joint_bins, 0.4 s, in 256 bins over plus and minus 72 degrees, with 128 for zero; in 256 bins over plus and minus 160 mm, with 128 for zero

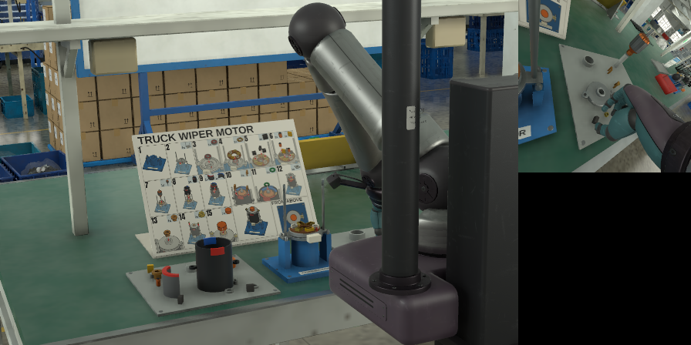R joints -23 49 -41 121 -19 -13 64, 492 -140 41, 2 -1 -100, 74 -67 2, 14, tips 15 26 125, 15 68 126, 6 44 74, -10 40 66, -21 39 60. Torso joints 695. Base. Camera -1074 771 662, 90 -36 -24, -38 -93 -3

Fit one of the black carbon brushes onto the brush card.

127 134 128 127 133 126 130 38 128 128 128 128 128 128 128 128 128 128 128 128 128 128 128 128 128 128 128
